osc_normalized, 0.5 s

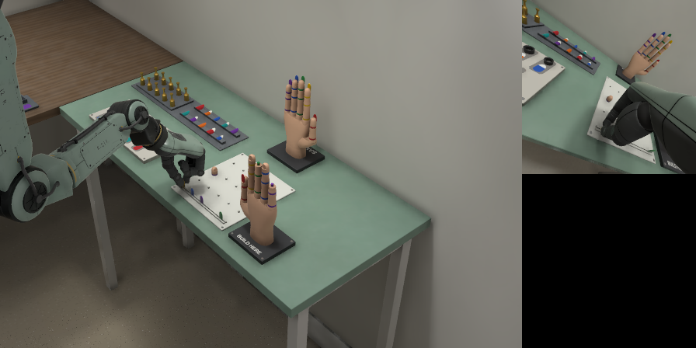R 449 238 32, 0 0 -100, 99 13 0, 0, tips 20 47 148, 22 63 150, 8 52 86, -13 48 76. Base. Camera 74 -1067 1066, 32 73 -60, 91 -41 0

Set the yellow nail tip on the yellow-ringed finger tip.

[0.097, -0.247, 0.371, -0.005, -0.014, 0.001, 1.00, 0.000, 0.000, 0.000, 0.000, 0.000, 0.000, 0.000, -0.002, -0.034, 0.000, 0.006, -0.023, 0.000, 0.000, 0.000]
